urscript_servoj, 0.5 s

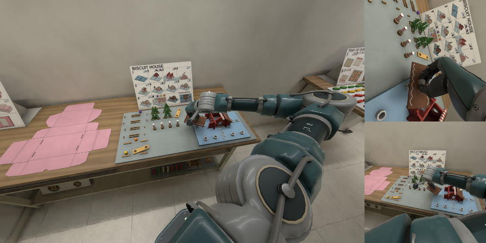R joints 101 99 -118 125 43 -56 33, 407 -432 125, -4 -33 -94, 100 3 -5, 9, tips 15 31 125, 25 57 126, 6 53 124, -10 41 59, -22 41 53. Torso joints 713. Base. Head -43 49. Camera 108 -59 632, 48 -45 -75, -68 -73 0
servoj([1.7638, 1.7359, -2.0619, 2.1739, 0.7500, -0.9735, 0.5776])
rq_move(232)
set_thumb([0.015, 0.031, 0.125])
set_index([0.025, 0.057, 0.126])
set_middle([0.006, 0.053, 0.124])
set_ring([-0.010, 0.041, 0.059])
set_little([-0.022, 0.041, 0.053])
set_torso([0.713])
set_base([0.000, 0.000, 0.0000])
set_head([-0.7496, 0.8493])

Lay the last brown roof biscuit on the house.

servoj([1.7333, 1.6462, -2.0759, 2.1942, 0.5216, -1.3112, 0.9502])
rq_move(255)
set_thumb([0.017, 0.039, 0.123])
set_index([0.023, 0.051, 0.124])
set_middle([0.006, 0.052, 0.124])
set_ring([-0.010, 0.042, 0.058])
set_little([-0.021, 0.041, 0.053])
set_head([-0.7482, 0.8494])
